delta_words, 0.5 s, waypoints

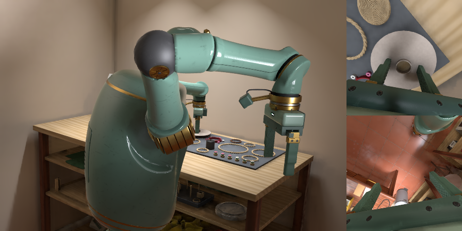R 251 287 858, 0 100 0, -13 0 99, 110. L 150 526 2021, 0 100 0, 9 0 100, 60. Base. Camera 565, 1 22 98, 100 -5 0

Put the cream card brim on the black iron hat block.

R right 1 tipaway 0 L up 1 near 1 tipaway 0 close 51 B500500500
